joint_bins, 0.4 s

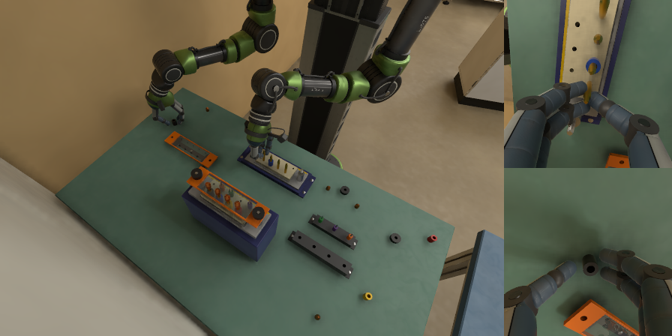R joints 22 -5 104 -11 -66 -160, 442 -384 21, -8 6 -100, -76 65 10, 26, tips 0 -22 145, 12 21 147, -12 21 147. L joints -40 -1 109 -26 -83 -140, 413 -1 76, -8 6 -99, 99 7 -8, 0, tips 0 8 146, 12 -9 147, -12 -4 145. Torso joints 731. Base. Camera 825 255 763, -43 -31 -85, -56 83 -2

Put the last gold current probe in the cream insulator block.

128 128 128 128 128 128 49 128 130 128 128 125 128 128 126 128 128 128 128 128 128 128 0 128 128 128 128 128 128 128 128 128 128 128 128 128
